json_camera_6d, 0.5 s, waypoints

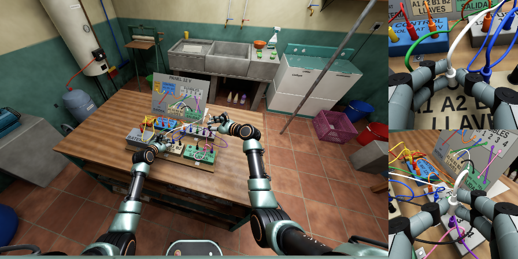R 89 -40 762, -59 -25 77, 73 -58 37, 5, tips 0 -13 145, 12 9 146, -12 9 146. L -166 57 837, 24 -29 93, 93 35 -13, 4, tips 0 10 145, 12 -10 146, -12 -13 147. Base. Head 0 48. Camera 747, 0 -67 -74
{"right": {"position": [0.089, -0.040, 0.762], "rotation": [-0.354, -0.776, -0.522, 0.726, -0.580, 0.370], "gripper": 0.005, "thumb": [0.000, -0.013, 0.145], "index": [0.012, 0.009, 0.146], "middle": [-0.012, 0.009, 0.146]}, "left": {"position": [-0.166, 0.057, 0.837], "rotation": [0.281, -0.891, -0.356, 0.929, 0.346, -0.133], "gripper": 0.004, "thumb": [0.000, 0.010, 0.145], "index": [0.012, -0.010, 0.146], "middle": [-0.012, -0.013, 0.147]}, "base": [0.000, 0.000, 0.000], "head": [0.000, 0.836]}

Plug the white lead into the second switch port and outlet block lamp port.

{"right": {"position": [0.089, -0.040, 0.764], "rotation": [-0.354, -0.776, -0.521, 0.727, -0.579, 0.369], "gripper": 0.000, "thumb": [0.000, 0.005, 0.136], "index": [0.012, -0.004, 0.140], "middle": [-0.012, -0.005, 0.140]}, "left": {"position": [-0.166, 0.070, 0.848], "rotation": [0.280, -0.896, -0.344, 0.931, 0.342, -0.132], "gripper": 0.000, "thumb": [0.000, -0.007, 0.136], "index": [0.012, 0.004, 0.140], "middle": [-0.012, 0.003, 0.140]}, "base": [0.000, 0.000, 0.000], "head": [0.000, 0.837]}
